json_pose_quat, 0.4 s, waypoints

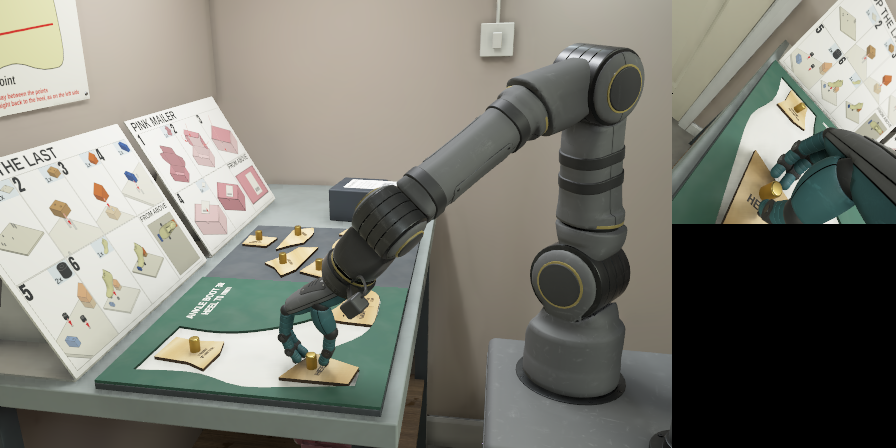R 390 192 854, -2 -9 -100, 98 -21 0, 20, tips 13 23 104, 20 56 105, 5 55 105. Base. Camera 179 843 1244, 25 -92 -31, -97 -25 -3
{"arm": {"position": [0.390, 0.192, 0.854], "rotation": [0.030, 0.777, 0.628, -0.034], "gripper": 0.020, "thumb": [0.013, 0.023, 0.104], "index": [0.020, 0.056, 0.105], "middle": [0.005, 0.055, 0.105]}, "base": [0.000, 0.000, 0.000]}

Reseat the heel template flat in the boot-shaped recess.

{"arm": {"position": [0.390, 0.193, 0.851], "rotation": [0.028, 0.777, 0.628, -0.033], "gripper": 0.008, "thumb": [0.013, 0.029, 0.104], "index": [0.020, 0.050, 0.105], "middle": [0.005, 0.047, 0.105]}}
